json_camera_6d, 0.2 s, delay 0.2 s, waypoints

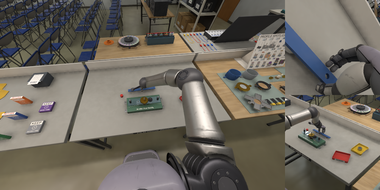R -7 -54 799, 3 57 82, -14 -81 57, 31, tips 13 18 105, 20 61 105, 6 62 106, -8 34 54. Base. Head -8 55. Camera 1450, 0 -57 -82
{"arm": {"position": [-0.007, -0.054, 0.799], "rotation": [-0.990, 0.128, -0.056, -0.137, -0.812, 0.568], "gripper": 0.031, "thumb": [0.013, 0.018, 0.105], "index": [0.020, 0.061, 0.105], "middle": [0.006, 0.062, 0.106], "ring": [-0.008, 0.034, 0.054]}, "base": [0.000, 0.000, 0.000], "head": [-0.138, 0.960]}

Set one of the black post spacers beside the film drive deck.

{"arm": {"position": [-0.007, -0.054, 0.799], "rotation": [-0.990, 0.126, -0.057, -0.136, -0.812, 0.568], "gripper": 0.031, "thumb": [0.013, 0.017, 0.105], "index": [0.020, 0.061, 0.105], "middle": [0.006, 0.062, 0.106], "ring": [-0.008, 0.034, 0.055]}, "base": [0.000, 0.000, 0.000], "head": [-0.120, 0.942]}
